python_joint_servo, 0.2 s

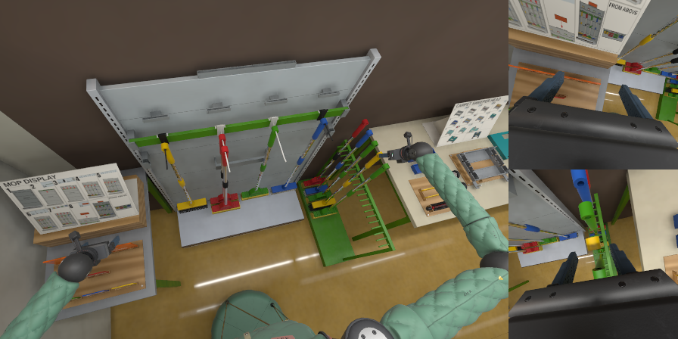R joints 65 88 -77 84 91 -53 -2, 700 -861 266, 42 -2 -91, -5 -100 0, 60. L joints 76 90 -89 128 60 -56 44, 622 502 292, 51 -2 -86, -5 -100 0, 102. Torso joints 855. Base. Camera 339 67 1355, 37 -20 -91, -28 -95 9
right.servo_j([1.127, 1.540, -1.338, 1.467, 1.596, -0.918, -0.035])
right.gripper.move(0.060)
left.servo_j([1.324, 1.576, -1.558, 2.234, 1.053, -0.972, 0.770])
left.gripper.move(0.102)
torso.move(0.855)
base.move(0.000, 0.000, 0.000)

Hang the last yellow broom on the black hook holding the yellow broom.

right.servo_j([1.108, 1.510, -1.345, 1.433, 1.596, -0.893, -0.042])
left.servo_j([1.324, 1.575, -1.558, 2.233, 1.053, -0.971, 0.771])
